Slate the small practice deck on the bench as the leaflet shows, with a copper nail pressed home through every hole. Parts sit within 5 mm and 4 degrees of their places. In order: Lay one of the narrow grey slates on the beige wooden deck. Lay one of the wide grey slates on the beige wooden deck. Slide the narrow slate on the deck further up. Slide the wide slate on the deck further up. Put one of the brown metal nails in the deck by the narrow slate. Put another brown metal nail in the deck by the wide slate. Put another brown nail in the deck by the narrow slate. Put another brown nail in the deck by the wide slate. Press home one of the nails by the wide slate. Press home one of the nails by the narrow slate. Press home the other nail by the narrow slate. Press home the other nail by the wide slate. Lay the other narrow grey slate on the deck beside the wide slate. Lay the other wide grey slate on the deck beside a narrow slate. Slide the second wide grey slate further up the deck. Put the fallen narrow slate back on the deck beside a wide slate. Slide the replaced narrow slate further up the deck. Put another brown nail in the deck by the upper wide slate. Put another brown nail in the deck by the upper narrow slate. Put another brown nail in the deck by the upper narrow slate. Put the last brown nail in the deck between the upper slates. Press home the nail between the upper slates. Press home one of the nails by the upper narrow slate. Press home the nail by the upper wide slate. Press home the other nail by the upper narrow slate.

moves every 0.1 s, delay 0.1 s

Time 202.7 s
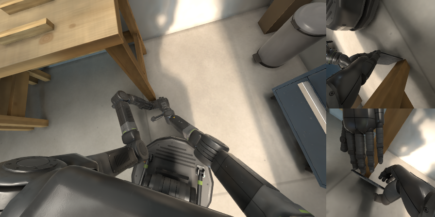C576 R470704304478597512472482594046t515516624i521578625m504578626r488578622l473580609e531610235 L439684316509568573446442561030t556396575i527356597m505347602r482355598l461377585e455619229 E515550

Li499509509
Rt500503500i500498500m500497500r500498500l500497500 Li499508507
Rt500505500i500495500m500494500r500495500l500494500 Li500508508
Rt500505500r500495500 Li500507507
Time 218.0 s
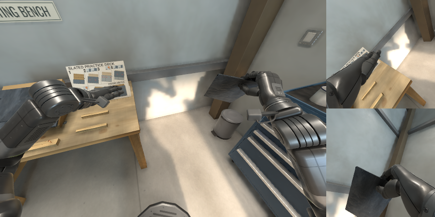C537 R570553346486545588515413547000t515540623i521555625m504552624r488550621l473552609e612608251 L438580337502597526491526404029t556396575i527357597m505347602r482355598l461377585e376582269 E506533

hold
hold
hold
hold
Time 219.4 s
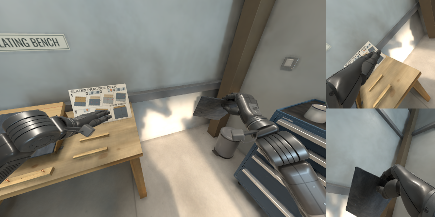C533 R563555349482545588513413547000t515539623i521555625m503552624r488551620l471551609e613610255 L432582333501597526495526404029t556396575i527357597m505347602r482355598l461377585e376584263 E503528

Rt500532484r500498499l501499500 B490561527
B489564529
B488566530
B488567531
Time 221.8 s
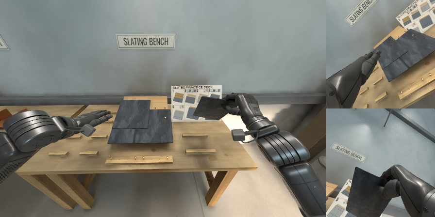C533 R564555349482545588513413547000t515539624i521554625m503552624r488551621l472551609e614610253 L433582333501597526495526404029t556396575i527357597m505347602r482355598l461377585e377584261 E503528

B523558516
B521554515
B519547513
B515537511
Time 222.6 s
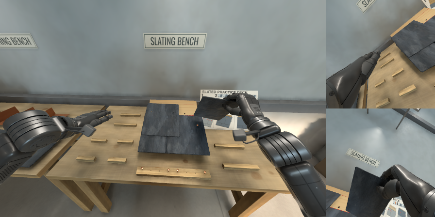C533 R565555348482545588513413547000t515539624i521554625m503552624r488551621l473551609e613610254 L434582333501597526495526404029t556396575i527357597m505347602r482355598l461377585e376584262 E503528

hold
hold
hold
hold
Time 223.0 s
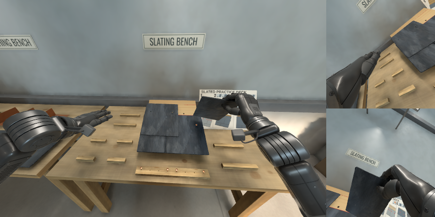C533 R564555349482545588513413547000t515539624i521554625m503552624r488551621l473551609e610610256 L433582333501597526495526404029t556396575i527357597m505347602r482355598l461377585e374584262 E503528

hold
hold
hold
Lt504502501i499502502m500502502
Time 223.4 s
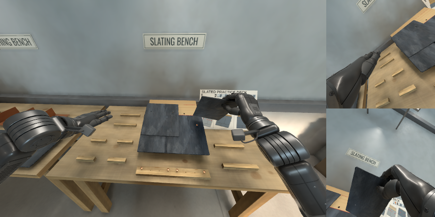C533 R564555349482545588513413547000t515539624i521554625m503552624r488551621l473551609e611610256 L433582333501597526495526404029t556396575i527357597m505347602r482355598l461377585e374584262 E503528

Lt520521513i495510511m499521516r501511510l500503503
Lt520550532i491524520m499575520r503551523l503526517
Lt496578545i490532522m501601485r506592502l512566512
L500499499t452591538i493528516m503581455r507588461l517578481
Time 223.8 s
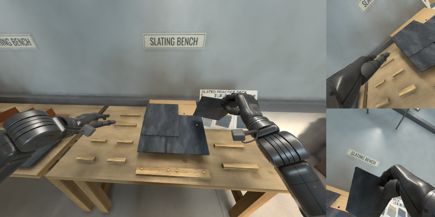C533 R564555349482545588513413547000t515539624i521554625m503552624r488551621l473551609e611610256 L433582333501597526495526404027t577427595i520374613m503398625r484388618l463393597e374584262 E503528

Lt442570519m503535454r505551447l512554459
Lt456539503l509519466
Lt481516497i500501500m500501494l504502487
Lt493506498r500500497l502500495
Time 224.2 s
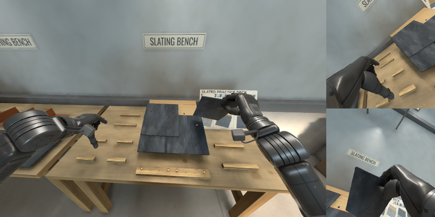C533 R564555349482545588513413547000t515539624i521554625m503552624r488551621l473551609e611610256 L433582333501597526495526404069t518510624i515395624m506456575r490460568l478462564e374584262 E503528

Rr500498499l501498499e509492498 Ll501499496
Re521479495
Re527470493
Re527466492
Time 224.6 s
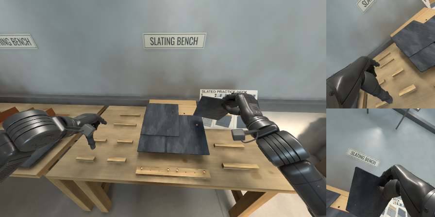C533 R564555349482545588513413547000t515539624i521554625m503552624r488551621l472551609e615605254 L433582333501597526495526404070t515512623i515399625m506456575r490460566l479461560e374584262 E503528

Re523466493
Re520466494
R499498499e517467496
Re515468496
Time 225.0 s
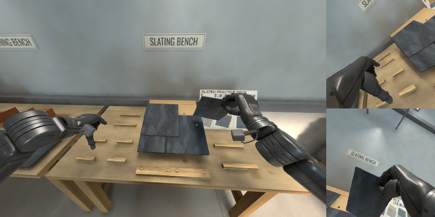C533 R564555349482545588513413547000t515539624i521554625m503552624r488551621l472551609e625591252 L433582333501597526495526404070t515512623i515399625m506456575r490460566l479461560e374584262 E503528

Re512470497
Re510472497
Re509473497
Re506478498
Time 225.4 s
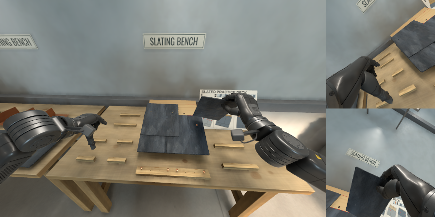C533 R564555349482545588513413547000t515539624i521554625m503552624r488551621l472551609e631578251 L433582333501597526495526404070t515512623i515399625m506456575r490460566l479461560e374584262 E503528

hold
hold
hold
R498499498502499500500 L510503501500505502500
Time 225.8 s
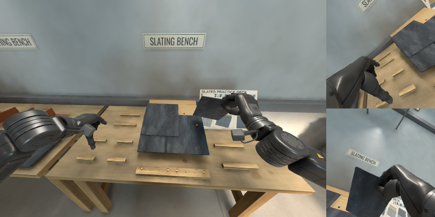C533 R564555349482545588513413547000t515539624i521554625m503552624r488551621l472551609e632572250 L433582333501597526495526404070t515512623i515399625m506456575r490460566l479461560e374584262 E503528

R496500497503499499500 L522507504501510504500
R495501497504499499500 L532510507501514506500
R495501497504499500500 L537511508501516507500
R494501497504498500500 L539512508501518508500
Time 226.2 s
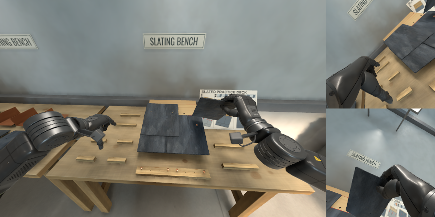C533 R562556348482542589511411545000t515539624i521554625m503552624r488551621l472551609e632573250 L443586335498596527479526406070t515512623i515399625m506456575r490460566l479461560e378587267 E503528

R494501497504498499500 L539512508502518508500
R494500496505499499500 L539513507502518507500
R494501496505499499500 L538513507501517507500
R494501496504498499500 L538512508501518507500
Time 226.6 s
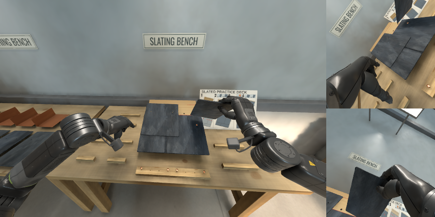C533 R560557347480539590509409541000t515539624i521554625m503552624r488551621l472551609e632576250 L459591339495595529452523415070t515512623i515399625m506456575r490460566l479461560e387592278 E503528

R494501497504498500500 L538512508501518507500
R494501497504499500500 L534512508500519506500
R493500496504499499500 L528511507499519505500
R493500496504498499500 L523510507498518504500
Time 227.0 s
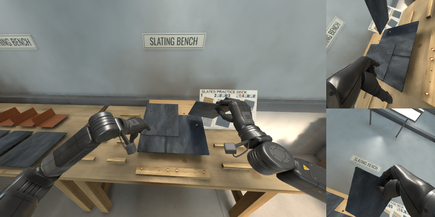C533 R557559346479535591508408537000t515539624i521554625m503552624r488551621l472551609e631578250 L474597343493595531429517432070t515512623i515399625m506456575r490460566l479461560e396594286 E503528

R493500496504498499500 L519509507498518503500
R494500497505499499500 L516509508497519503500
R493501497505499500500 L514509508496519503500
R493501497504498500500i498473484r500499500l501497498 L512508508495518502500
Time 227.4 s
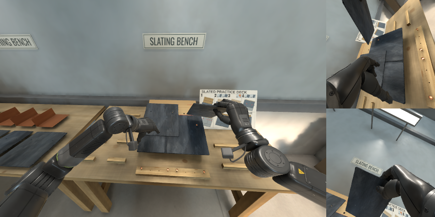C533 R555560346477531592505406533000t515539624i521554625m503552624r488551621l472551609e630580250 L483602347495596528412510453070t515512623i515399625m506456575r490460566l479461560e402593290 E503528

R494501496504498499500 L511508508495518502500
R494501496504499499500 L511508508495519502500
R493501496504499499500 L512508508495519502500
R493500497505498499500 L511508508495518502500
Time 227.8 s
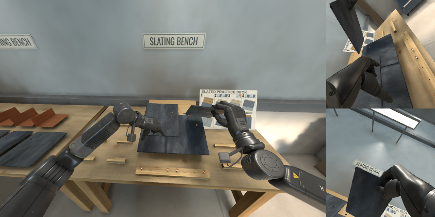C533 R552561345476528593504405530000t515539624i521555625m503552624r487551621l472550608e629583250 L488606350499598521402504479070t515512623i515399625m506456575r490460566l479461560e408591295 E503528

R493501497505498499500 L511509507496518502500
R494501497504499500500r501498499 L509508506497515502500
R493500496504499500500e499502502 L507508506497512502500
R494500497504499499500e499502502 L504510506498507501500
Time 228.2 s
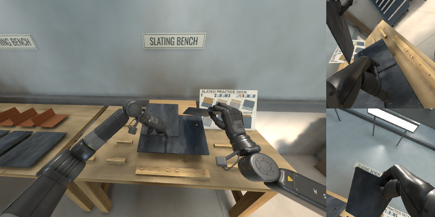C533 R550562344474524593502403526000t515539624i521555625m503552624r488550621l472550608e628585250 L493610354500599515400500502070t515512623i515399625m506456575r490460566l479461560e416590300 E503528

R495499497504499499500e498504501 L502513506499503500500
R495500498503499500500 L500514505500501500500
R495499497503499500500 L499512504
L498508502
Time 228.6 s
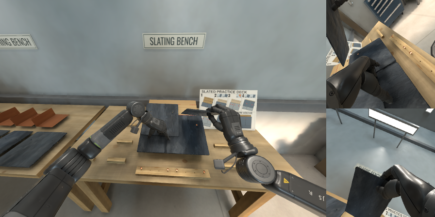C533 R548563343473522594501403523000t515539624i521555625m503552624r488550621l472550608e628586251 L494615356500599513400499507070t515512623i515399625m506456575r490460566l479461560e420590301 E503528

hold
Li500495498
R499497499502500500500 Li500494498
Rr500499500l503497499 L499499500
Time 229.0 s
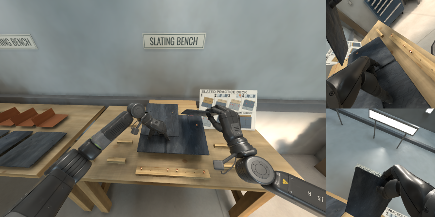C533 R548563343472521594501403522000t515539624i521555625m503552624r488550621l472550608e627587251 L494617357501599514400500507070t515512623i516398625m506456575r490460566l479461560e420591301 E503528

Li500494498
hold
Li499500500
R498497498 Li500502501
R497497498
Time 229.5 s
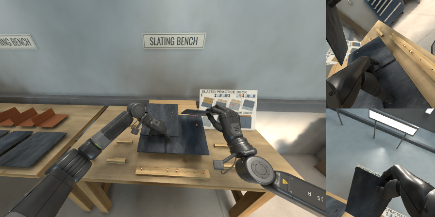C533 R548563343472521594500402522000t515539624i521555625m503552624r488550621l473550608e627587251 L494617357500599514400499507073t515513623i515393623m506456575r490460566l479461560e420591301 E503528

L498499499
R498497498
hold
hold
R504500498 Lt499499500
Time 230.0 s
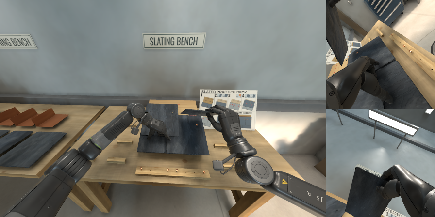C533 R547563343472521594500402522000t515539624i521555625m503552624r488550621l473550608e627587251 L494617357500599514400499507072t515512623i515394623m506456575r490460566l479461560e420591301 E503528

R509502498r500498499l502497499
R511504497
R510504497501499501500
R509506497
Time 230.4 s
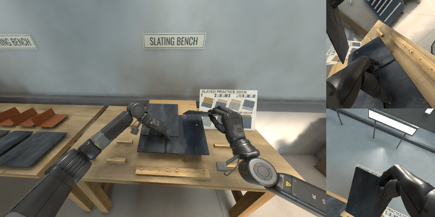C533 R551565342472521594500402522000t515539624i521555625m503552624r488550621l472550608e629585247 L494617357500599514400499507072t515512623i515394623m506456575r490460566l479461560e420591301 E503528

R506509497
R502511497
R499512496
R498513494
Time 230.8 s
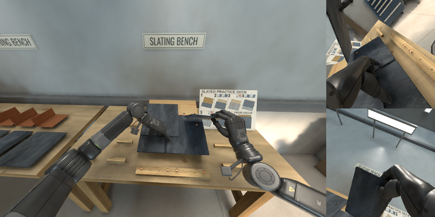C533 R554569342471521593501403522000t515539624i521555625m503551624r488550621l472550608e630585244 L494617357500599514400499507072t515512623i515394623m506456575r490460566l479461560e420591301 E503528

R498515491502500500500
R498519488502501500500
R498524485502501499500 Lt500500499
R498530483502501499500e499507491
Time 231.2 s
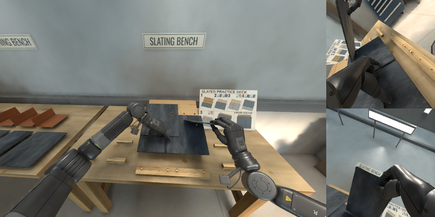C533 R553578338472520594501402521000t515539624i521554625m503552624r488550621l472550608e630589240 L494617357500599514400499507072t515512623i515394624m506456575r490460566l479461560e420591301 E503528

R498534484502501499500 Lt501501500
R498536487502502499500
R498537490501502498500 Lt500500501
R498537492500501498500
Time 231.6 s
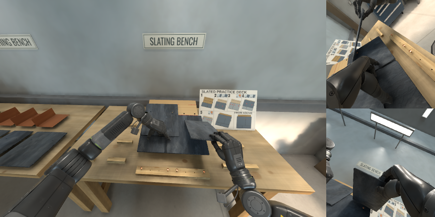C533 R553593332474519595499402519000t514538624i521552624m503551624r488551621l472550608e628593237 L494617357500599514400499507073t515513623i516394624m506456575r490460566l479461560e420591301 E503528

R498536494500501497500t502535482i499477486m502492495r500497499l501498499
R499535497500501496500 L499499499
R499533500500501496500
R499530501500501497500i499479488m500495498r501496498e494509504
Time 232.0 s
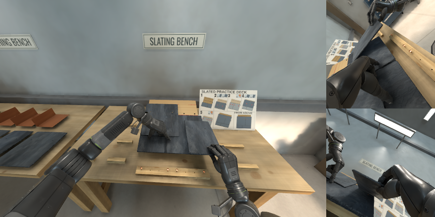C533 R553608330477519595494402519000t514537624i520550623m505551623r487551622l473548608e625599236 L494617357500599514400499507072t515512623i516394624m506456575r490460566l479461560e420591301 E503528

R499526502500501497500r501495498l500503501e494508504
R499521503499501497500
R499518503498501497500
R499516503497501497500
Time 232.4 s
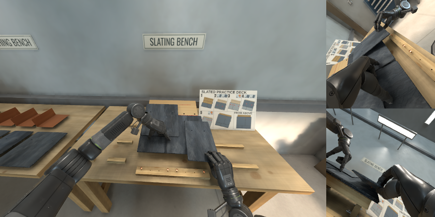C532 R553618331479518596491402516000t513536624i521551623m505553624r487551622l473550608e623602237 L494617357500599514400499507072t515512623i516394624m506456575r490460566l479461560e420591301 E503528

R499515504
R499511503496500498500t503536482m500492496
R499507502493500498500t502528488i499483492m500493497r501495498
R500507503492500498500t500510497i500494498m500498499r500498499
